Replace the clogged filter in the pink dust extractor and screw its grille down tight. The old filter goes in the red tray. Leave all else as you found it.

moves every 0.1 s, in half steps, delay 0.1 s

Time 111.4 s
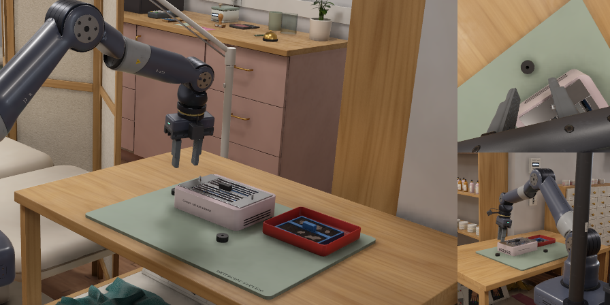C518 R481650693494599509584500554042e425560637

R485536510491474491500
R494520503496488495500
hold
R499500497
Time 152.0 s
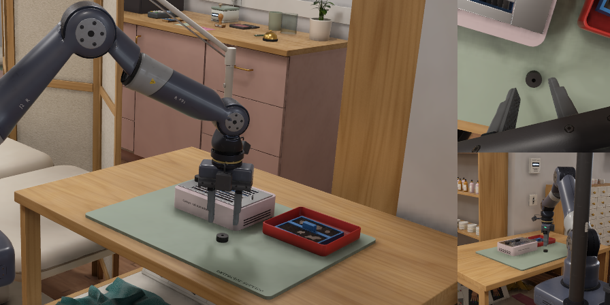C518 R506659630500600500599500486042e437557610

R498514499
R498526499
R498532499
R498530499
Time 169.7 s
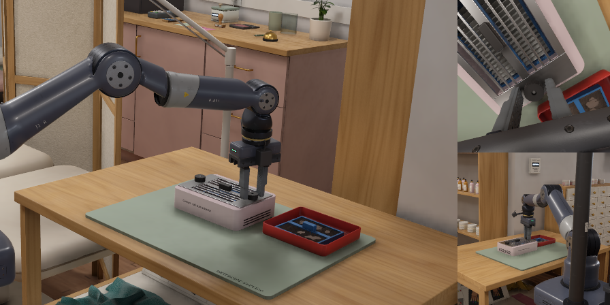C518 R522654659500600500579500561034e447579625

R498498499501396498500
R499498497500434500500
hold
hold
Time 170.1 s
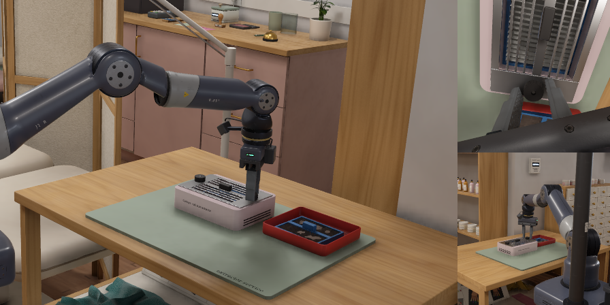C518 R522654658500600500522500598034e447579625

hold
R498498499501500498466
hold
hold
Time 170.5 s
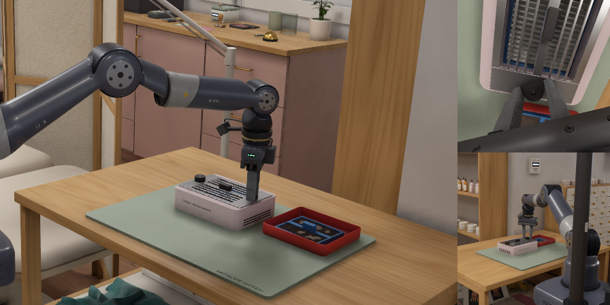C518 R522654658500600500520500598027e446579625

hold
hold
hold
R498498499500526500500
R498498499500570500500
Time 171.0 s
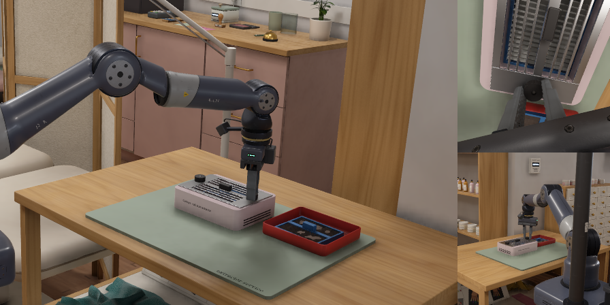C518 R522654658500600500522500597025e446579625

R498498499500600500500
R498498499499610502500
R498498499501612503500
R498498499502612501500
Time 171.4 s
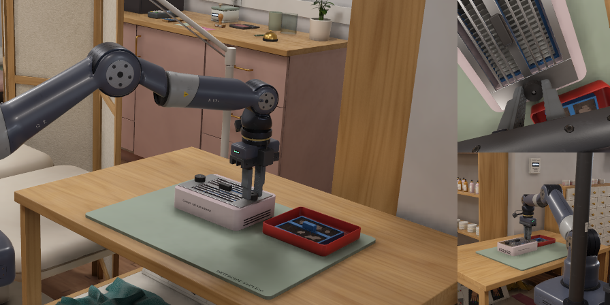C518 R522654658500600500582500558025e446579625

R498498499500614500500
R498498499499612502500
R498498499501612503500
R498498499502612501500
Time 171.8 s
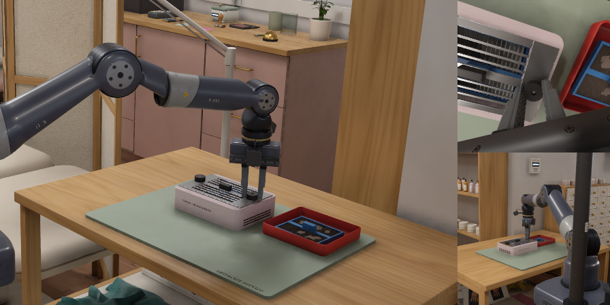C518 R522654658500600499598500479025e446579626

R498498499502614501500
R496498498502614501500
R496498498502614501500
R496498500502612501500
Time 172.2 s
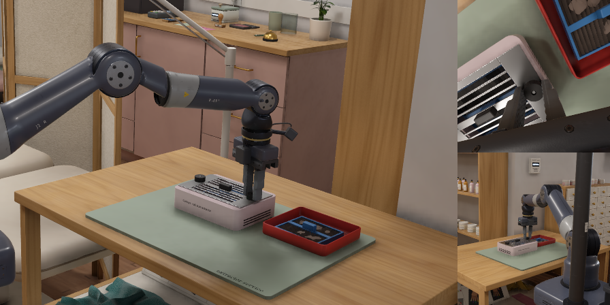C518 R522654658500600499549499413025e446579626

R496498500502612501500
R496498500502612501500
R497498501504614502500
R497498501504614502500
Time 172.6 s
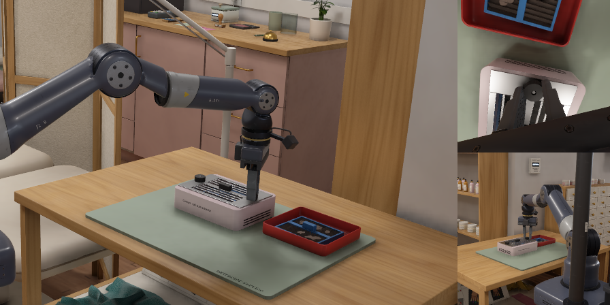C518 R522654658500600499468499405025e446579626

R497498501502612501500
R497500501502612501500
R497500501502614501500
R497500501502612501500
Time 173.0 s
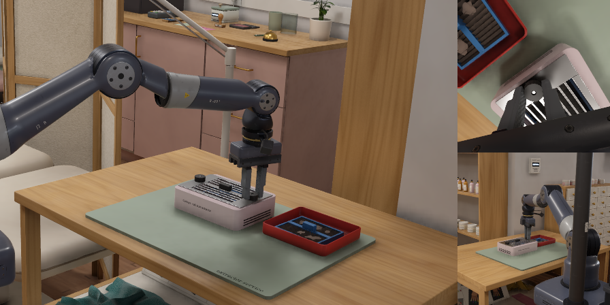C518 R522654658500600500408499460025e447579625

R497500501500614500500
R497500501500612500500
R497500501502612501500
R497500501502612501500
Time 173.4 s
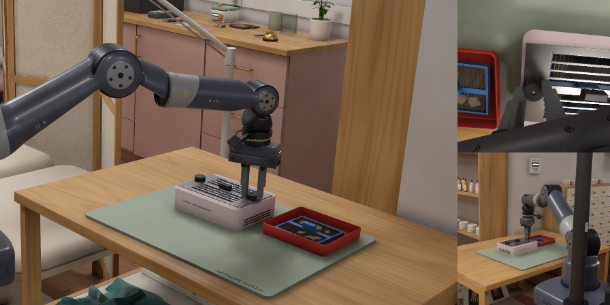C518 R522654658500600500409500542025e447579625

R497500501502588501500
R497500501502544501500
hold
hold
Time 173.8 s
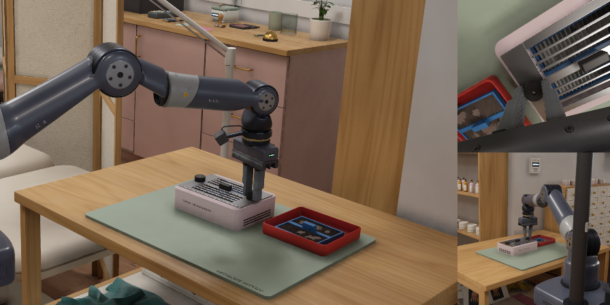C518 R522654658500600500441500581025e446579625

R497500501502452501510
R497500501500406500500
R498498499500388500500
R499496497500386500500
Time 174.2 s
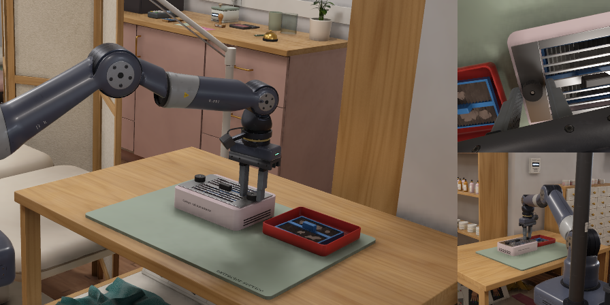C518 R522655659500600500412500548035e446579626

R499498497500388500500
R498500499501386498500
R498498499501386498500
R499498497500388500500
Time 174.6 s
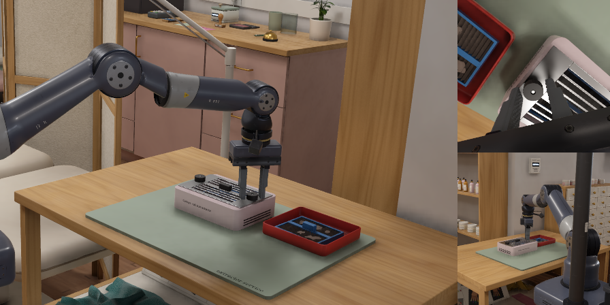C518 R522654659500600500406500467035e446579626

R499498497500388500500
R498498499500388500500
R498498499500388500500
R498500499500388500500
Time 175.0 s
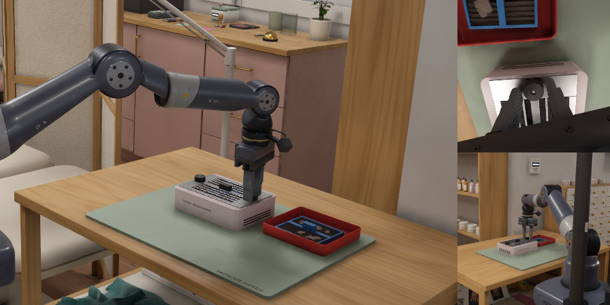C518 R522654658500600500462500408035e447579625

R498500499501388498500
R498498499501386498500
R498496499498386499500
R498498499498388499500
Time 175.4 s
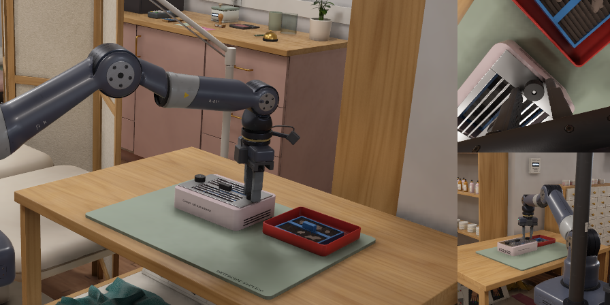C518 R522654658500600500543500410035e447579625

R498498499500386500500
R498498499500386500500
R498498499501388498500
R498500499501388498500
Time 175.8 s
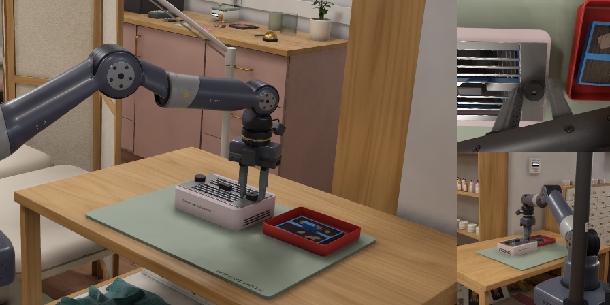C518 R522654659500600499596500472035e447579626

R499498497500388500500
R498498499500388500500
R498498499501386498500
R498498499501388498500
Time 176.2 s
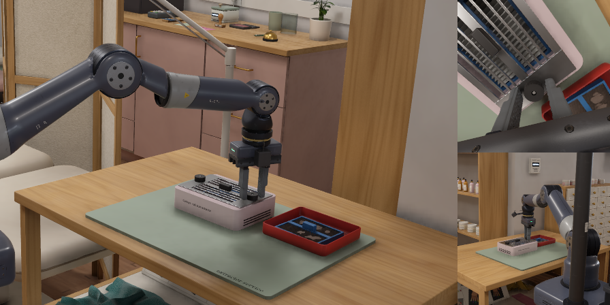C518 R522654659500600500585500552035e447579626

R498498499499388497500
R498498499499394497500
R498498499500432500500
hold
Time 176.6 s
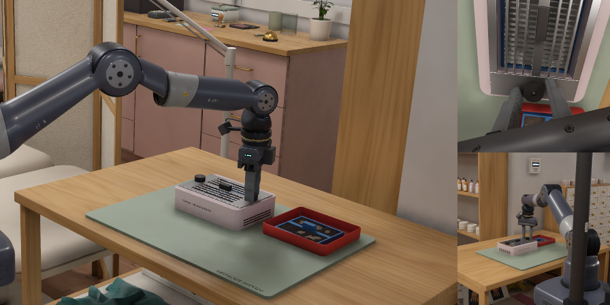C518 R522654659500600500524500597035e446579625

hold
hold
R498498499500500500465
hold
hold
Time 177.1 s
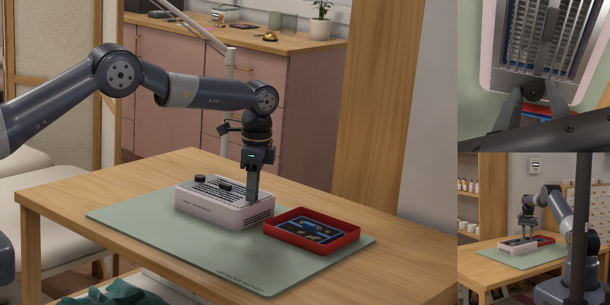C518 R522654658500600500520500598029e447579625

hold
R498500499500526500500
R498500499500570500500
R498500499500600500500
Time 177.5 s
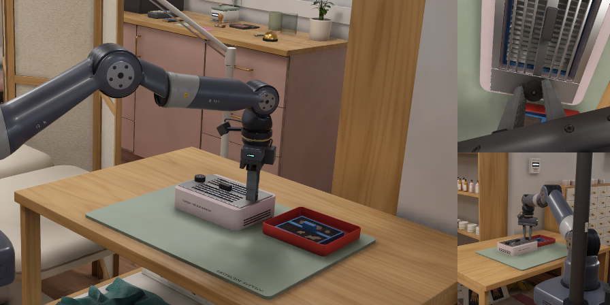C518 R522654658500600500527500596025e447579625

R498500499500610500500
R498500499500612500500
R498500499500614500500
R498500499500614500500
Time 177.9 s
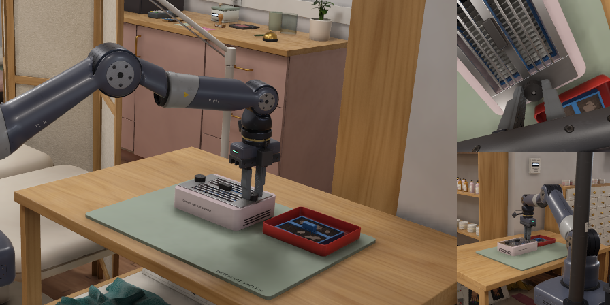C518 R522654658500600500587500550025e446579626

R498500499502612501500
R498500499502612501500
R496500498501614503500
R496500498501614503500
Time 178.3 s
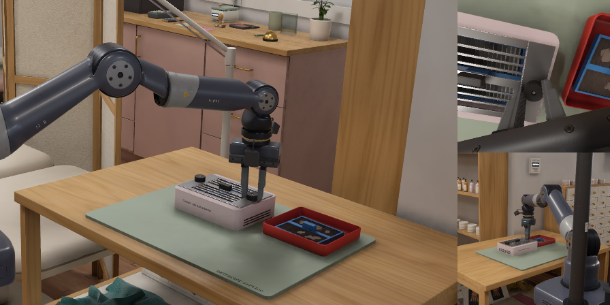C518 R522654658500600500595499468025e446579626

R496500498501614503500
R496500498501612503500
R496500498502614501500
R496500500502612501500
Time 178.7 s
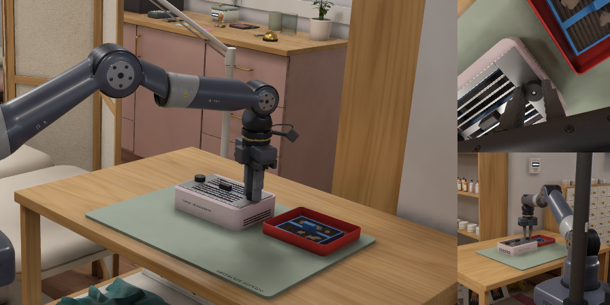C518 R522654658500600499539499408025e447579626

R496500500502612501500
R496500500504612502500
R496500500504612502500
R497500501502614501500
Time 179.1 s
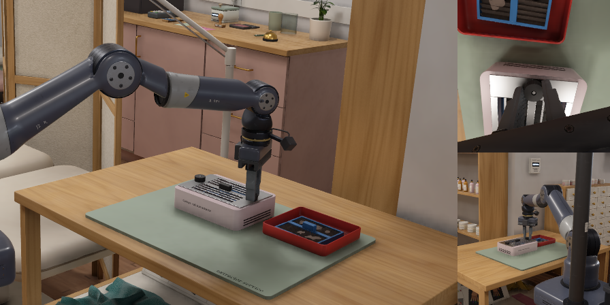C518 R522654658500600499458499409025e447579626

R497500501502614501500
R497500501502612501500
R497500501502612501500
R497500501502612501500
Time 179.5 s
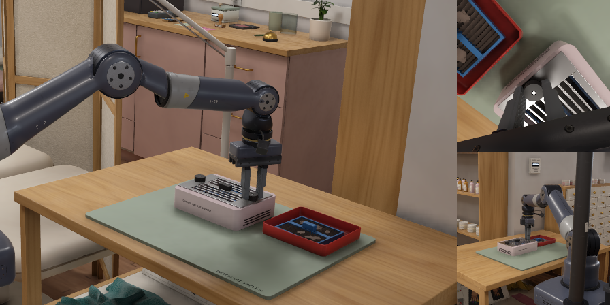C518 R522654658500600499404500471025e447579626

R497500501502614501500
R497500501502614501500
R497500501502612501500
R497500501502586501500
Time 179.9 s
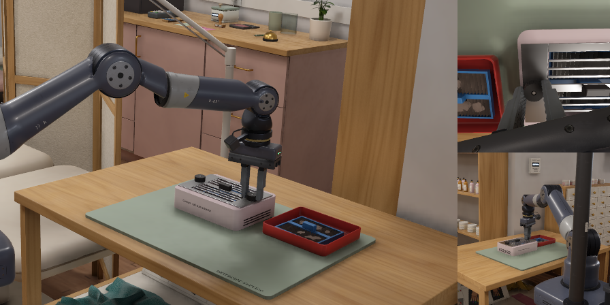C518 R522654658500600500414500551025e447579625

R497500501502544501500
hold
hold
R499500502502452501510
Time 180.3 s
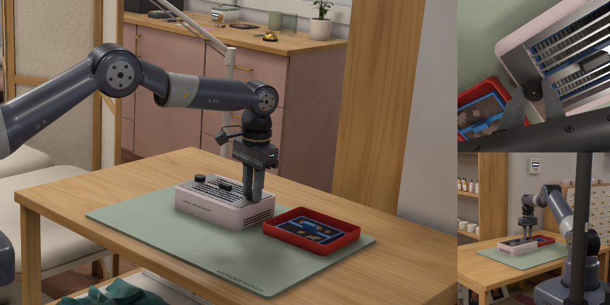C518 R522654658500600499441501581025e446579626

R499500502502406501509
R498500499503386499500
R499498497501388498500
R499496497501388498500
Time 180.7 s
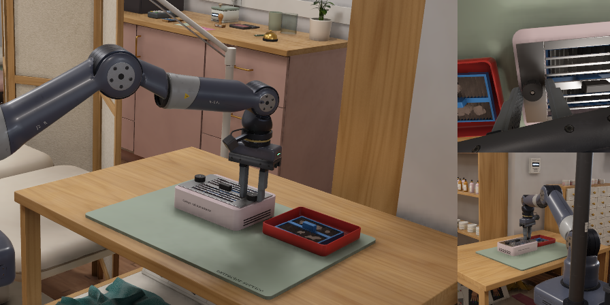C518 R522655659500600500408500538034e447579626

R498498499500388500500
R498498499500386500500
R498498499500386500500
R498498499500388500500
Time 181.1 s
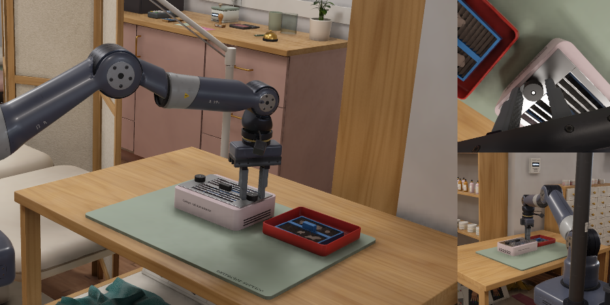C518 R522655658499600500410500457034e447579625

R498498499501388498500
R498498499501388498500
R498498499501388498500
R498498499498386499500
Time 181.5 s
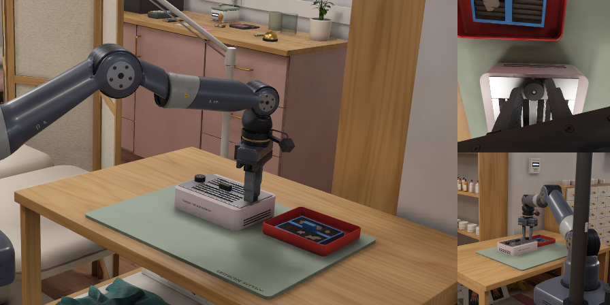C518 R522655659500600500471500404034e447579625

R499498497498386499500
R498498499500388500500
R498500499500388500500
R498500499501388498500
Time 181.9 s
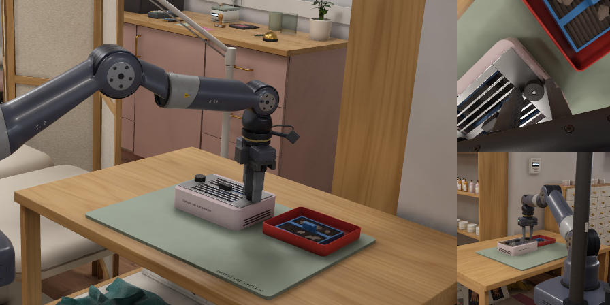C518 R522655658499600500552500415034e447580626

R498498499501386498500
R499496497500386500500
R498498499500388500500
R498500499501388498500
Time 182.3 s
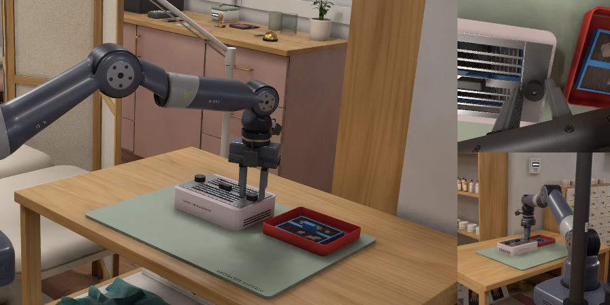C518 R522654658500600500598500482034e447579626

R498498499501394498500
R498498499498434499500
hold
hold
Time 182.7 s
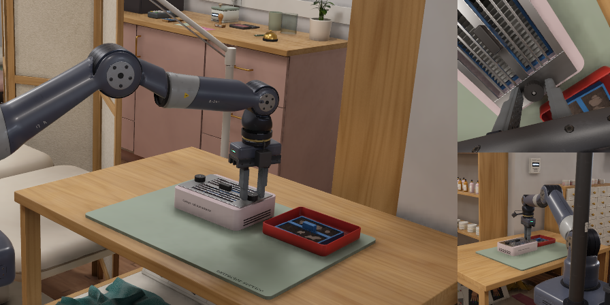C518 R522655658500600500587500549034e447579626

hold
hold
R499498497500500500466
hold
hold
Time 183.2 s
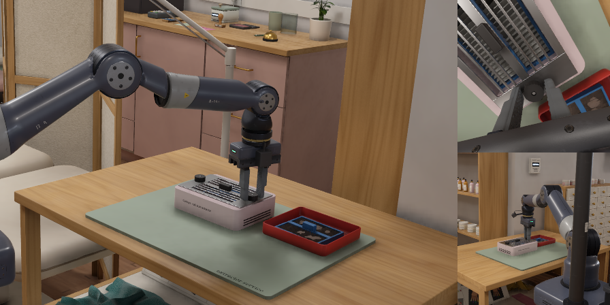C518 R522655658500600499586501550028e447579626

hold
R498498499501508498500
R498498499501546498500
R498498499502588501500
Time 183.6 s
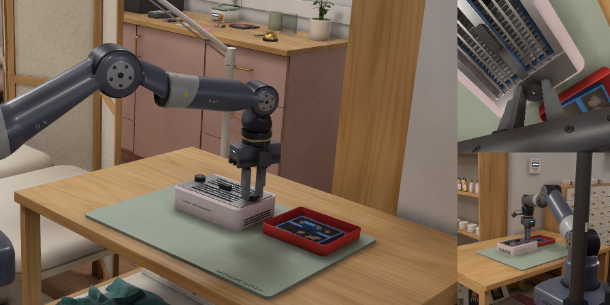C518 R522655658500600499589500545024e447579626

R498498499502608501500
R498498499500612500500
R498498499500612500500
R498498499500614500500
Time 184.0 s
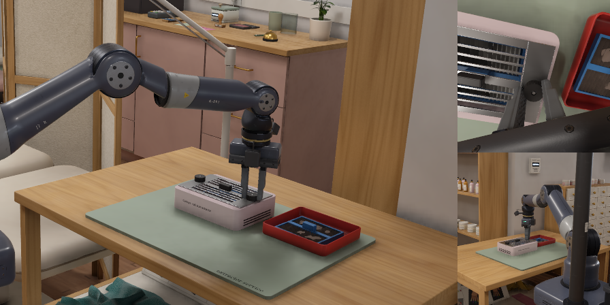C518 R522655658500600499595500468024e447579626

R498498499500614500500
R498498499502614501500
R498500499502612501500
R498500499502612501500
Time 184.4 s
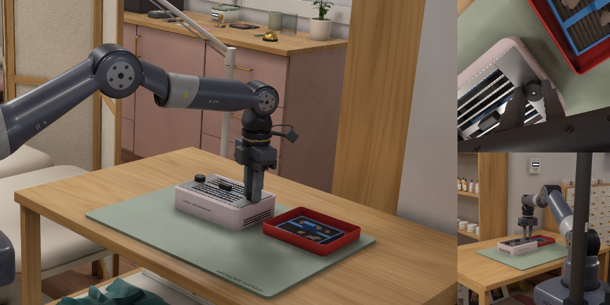C518 R522655658500600499539499408024e447579626

R498500499502614501500
R497500501502608501500
R497500501502582501500
R497500501502554501500
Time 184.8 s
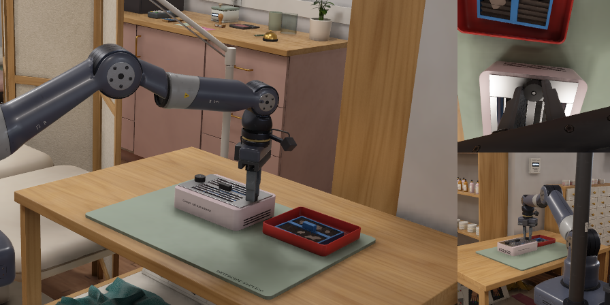C518 R522655658500600499462499408024e447580626

R497498501502540501500
R497498501502538501500
R497498501502536501500
R497498501500536500500
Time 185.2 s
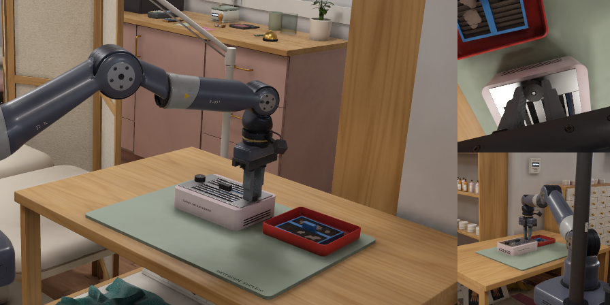C518 R522655658500600499435499424024e447580626

R497498501500538500500
R497498501500538500500
R497498501500536500500
R497498501500536500500
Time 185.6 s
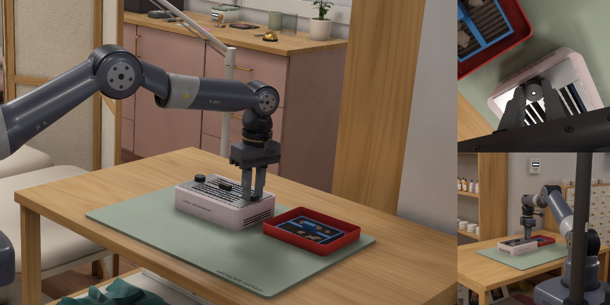C518 R522655658500600499417499445024e447580626

R497498501500536500500
R498498499502538501500
R498498499502538501500
R499498497500538500500
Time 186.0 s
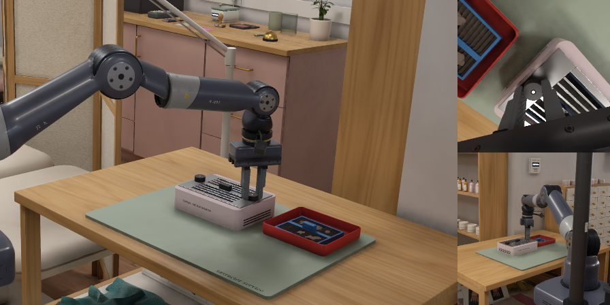C518 R522655659499600500405499469023e447580626

R499498497500538500500
R497498496500536500500
R498498499500500500500
hold
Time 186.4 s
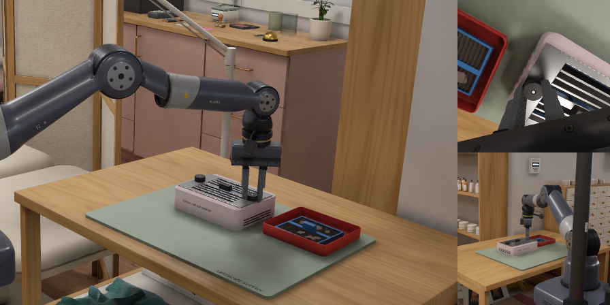C518 R522655659499600500400499492023e447580626

hold
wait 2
R498498499500500500500
R499498497500514500500
R499498497500526500500
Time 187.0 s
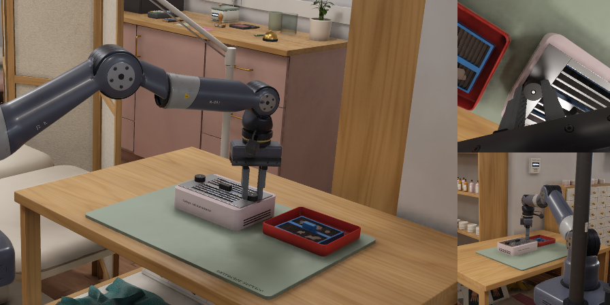C518 R522655659499600500401499487023e447580626

R498498499500522500500
hold
hold
R498498499500504500537
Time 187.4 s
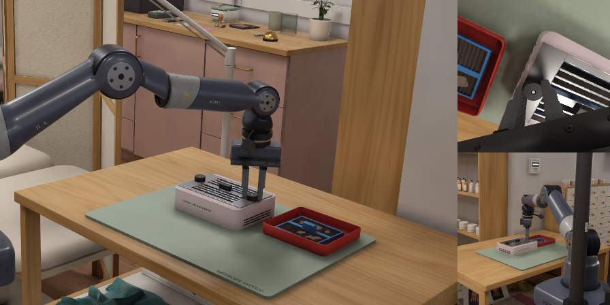C518 R522655659499600500400499498023e447580626

hold
hold
hold
hold
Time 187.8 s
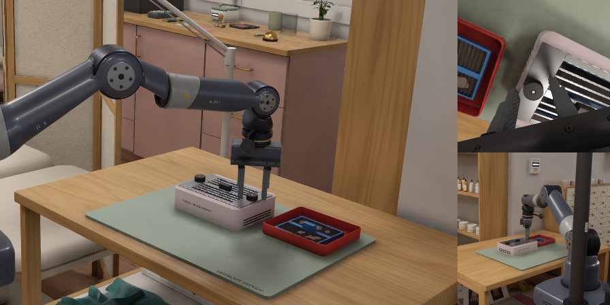C518 R522655659499600500400499500047e447580626

hold
hold
R498490499
R498478499500498500500
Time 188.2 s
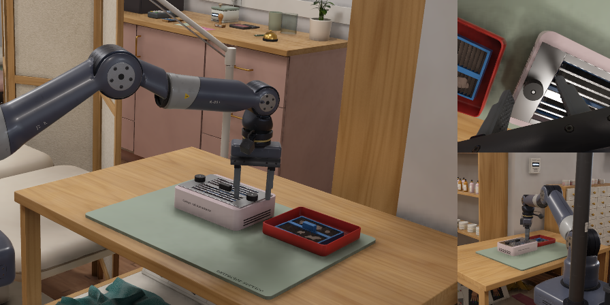C518 R522655659499600500400499500060e447580626

R497464496498492499500
R492456493496484500500
R484456491490464497500
R476462485484442496500
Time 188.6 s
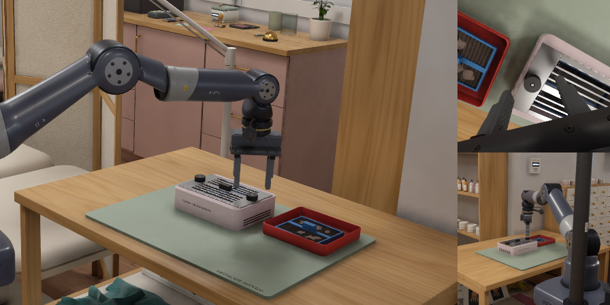C518 R521647658500600498400500491060e446577625

R472470480481426494500
R470474479478418490500
R471474482481416485500
R471474482483414481500
